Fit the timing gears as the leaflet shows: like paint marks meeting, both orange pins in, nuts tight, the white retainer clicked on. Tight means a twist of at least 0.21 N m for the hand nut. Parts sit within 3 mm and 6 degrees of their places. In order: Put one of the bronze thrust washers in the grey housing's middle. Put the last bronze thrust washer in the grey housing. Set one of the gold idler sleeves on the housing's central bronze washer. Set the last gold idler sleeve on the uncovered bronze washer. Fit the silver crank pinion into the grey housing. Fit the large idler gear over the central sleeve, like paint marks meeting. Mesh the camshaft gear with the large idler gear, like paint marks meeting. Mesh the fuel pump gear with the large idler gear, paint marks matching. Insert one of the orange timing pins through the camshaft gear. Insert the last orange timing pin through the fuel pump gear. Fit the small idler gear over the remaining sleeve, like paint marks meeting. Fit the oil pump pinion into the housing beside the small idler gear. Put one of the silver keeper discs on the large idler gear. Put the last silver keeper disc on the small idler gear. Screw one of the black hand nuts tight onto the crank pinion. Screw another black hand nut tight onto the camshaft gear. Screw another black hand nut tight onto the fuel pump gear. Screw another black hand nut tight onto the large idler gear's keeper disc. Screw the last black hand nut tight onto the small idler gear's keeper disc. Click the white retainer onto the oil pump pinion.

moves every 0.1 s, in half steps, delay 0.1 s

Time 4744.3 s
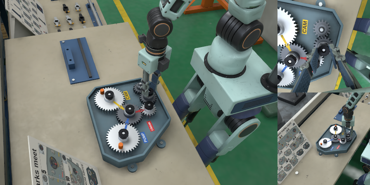C549 R524679410500600500572500570035e570534417

hold
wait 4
R500500500500500500478
hold
hold
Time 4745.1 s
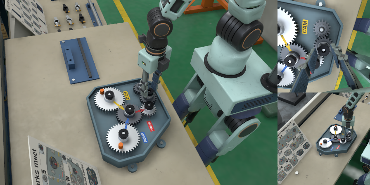C549 R524679410500600500572500570037e570534417

hold
hold
hold
hold
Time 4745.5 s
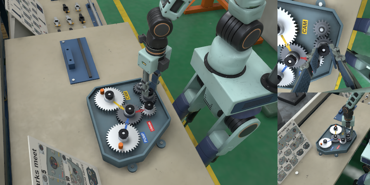C549 R524679410500600500572500570031e570534417

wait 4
R500500500500500500514
R500500500500500500509
hold
hold
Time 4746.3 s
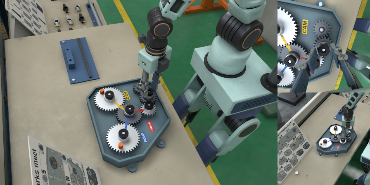C549 R524679410500600500572500570040e570534417

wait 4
R500500500500500500478
hold
hold
hold
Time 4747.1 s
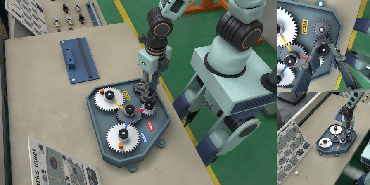C549 R524679410500600500572500570032e570534417

hold
hold
hold
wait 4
R500500500500500500514
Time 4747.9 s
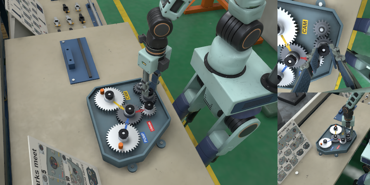C549 R524679410500600500572500570031e570534417

R500500500500500500509
hold
hold
hold
